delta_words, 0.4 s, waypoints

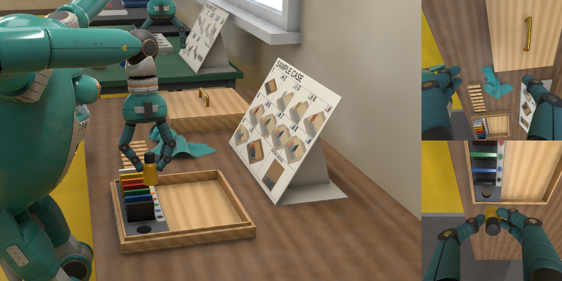R -125 458 1040, 5 99 -16, 95 0 30, 20, tips 0 -20 145, 12 16 147, -12 19 147. L -152 361 1762, 1 100 0, 100 -1 7, 110, tips 0 64 146, 12 -63 146, -12 -63 146. Base. Camera 638, 0 36 93, 100 0 0

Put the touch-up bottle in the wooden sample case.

R left 20 down 72 near 7 cw 3 close 15t500514495i500490497m500487495 L right 0 open 1t500500500i500500500m500500500 B500500500
